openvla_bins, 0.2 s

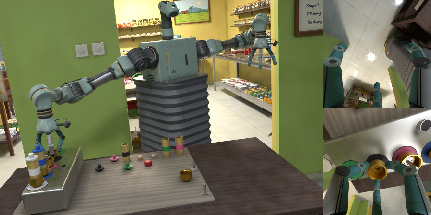R -456 184 1270, 10 97 23, -62 24 -75, 43, tips 0 -28 146, 25 15 147, -27 15 147. L 572 -249 1747, 10 97 23, -36 25 -90, 142, tips 0 82 147, 71 -41 147, -71 -41 147. Base. Camera 561, -10 -97 -23

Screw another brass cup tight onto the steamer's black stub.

128 128 128 121 54 110 84 128 126 128 130 129 128 126 129 128 128 128 128 128 128 128 255 128 128 128 128 128 128 128 128 128 128 128 128
